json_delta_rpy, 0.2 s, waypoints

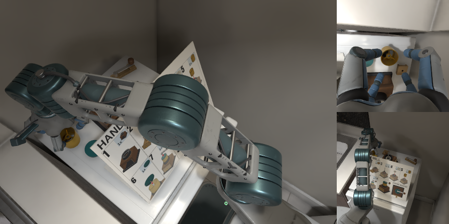R 738 117 104, 24 4 -97, 73 -67 15, 81, tips 0 -50 157, 50 0 157, 0 50 157, -50 0 157. Base. Camera 335 161 696, 25 -42 -87, -82 -57 5

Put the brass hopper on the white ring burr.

{"arm": {"position": {"x": 0.3, "y": 3.7, "z": -10.0}, "rotation": {"roll": 0.0, "pitch": -1.8, "yaw": 1.5}, "thumb": {"thumb_x": 0.0, "thumb_y": -0.2, "thumb_z": 0.0}, "index": {"index_x": 0.3, "index_y": 0.0, "index_z": 0.0}, "middle": {"middle_x": 0.0, "middle_y": 0.3, "middle_z": 0.0}, "ring": {"ring_x": -0.2, "ring_y": 0.0, "ring_z": 0.0}}}
